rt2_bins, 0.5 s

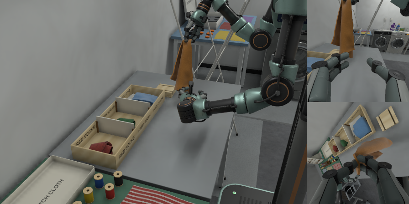R 476 -109 348, 30 47 -83, -38 -74 -56, 0, tips 0 -7 144, 12 6 146, -12 7 146. L 388 98 185, 14 -98 -16, -99 -14 -1, 40, tips 0 29 146, 12 -28 147, -12 -28 147. Base. Camera 139 1247 800, 31 -81 -50, -94 -35 -1

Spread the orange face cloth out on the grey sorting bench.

0 128 128 128 128 128 128 255 128 128 128 128 128 128 128 128 128 184 109 125 127 128 132 184 128 126 128 128 129 128 128 129 128 128 128 128
